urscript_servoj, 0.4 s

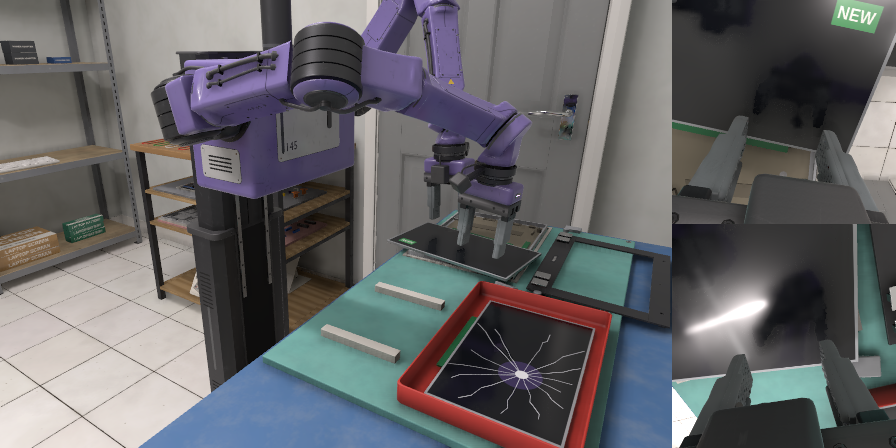R joints 107 3 64 79 -39 -84 8, 482 52 67, -7 1 -100, 99 -13 -7, 60. L joints 155 11 19 135 -36 -29 -38, 370 167 67, 8 -2 -100, -99 13 -8, 60. Torso joints 713. Base. Camera 738 -745 400, -55 76 -35, 81 59 -1
servoj([1.8635, 0.0493, 1.1127, 1.3737, -0.6741, -1.4644, 0.1434]) # right
rq_move(93) # right
servoj([2.7069, 0.1904, 0.3252, 2.3603, -0.6369, -0.5122, -0.6549]) # left
rq_move(92) # left
set_torso([0.713])
set_base([0.000, 0.000, 0.0000])

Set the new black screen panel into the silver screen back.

servoj([2.0598, 0.0827, 1.0786, 1.8475, -0.8755, -1.2365, 0.4622]) # right
servoj([2.4263, 0.2612, 0.4028, 1.8839, -0.4117, -0.9305, -0.7855]) # left
set_base([0.000, 0.000, 0.0001])
